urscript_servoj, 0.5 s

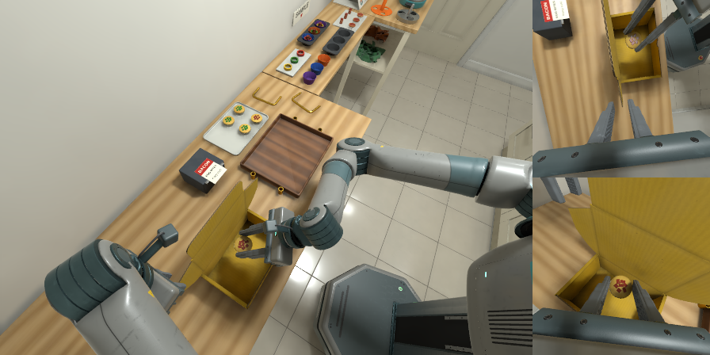R joints 66 14 -66 108 -147 96 61, 692 37 134, 64 16 -75, 25 -97 0, 49. L joints 92 17 -66 48 -100 107 -72, 788 193 234, -2 -10 -99, -98 20 0, 30. Torso joints 700. Base. Camera 595 195 810, 14 -49 -86, -94 -34 4
servoj([1.1584, 0.2441, -1.1432, 1.8785, -2.5617, 1.6687, 1.0562]) # right
rq_move(156) # right
servoj([1.6040, 0.3053, -1.1471, 0.8299, -1.7490, 1.8705, -1.2601]) # left
rq_move(195) # left
set_torso([0.700])
set_base([0.000, 0.000, 0.0000])

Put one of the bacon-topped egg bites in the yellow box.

servoj([1.0780, 0.1333, -1.2766, 1.6968, -2.7120, 1.5204, 1.1247]) # right
rq_move(160) # right
set_base([0.000, 0.000, 0.0001])
